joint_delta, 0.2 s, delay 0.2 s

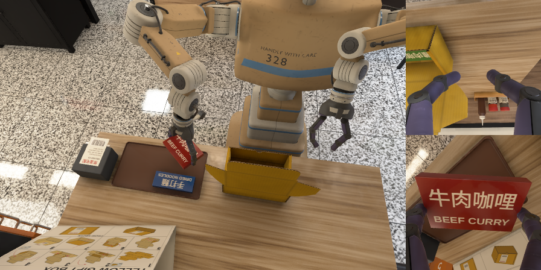R joints 130 39 -126 108 -74 11 105, 427 -349 120, 16 -15 -98, 67 75 -1, 124, tips 0 -73 147, 0 68 147. L joints 137 3 -109 138 -68 -9 130, 366 110 154, 56 -4 -83, 6 100 -1, 36, tips 0 27 146, 0 -26 147. Torso joints 385. Base. Camera 793 -144 882, -48 -16 -86, -18 98 -8

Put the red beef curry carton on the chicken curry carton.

R490390551520536521488485t500519505i500472504 L501500501500500501500501t500501500i500500500 B500500500
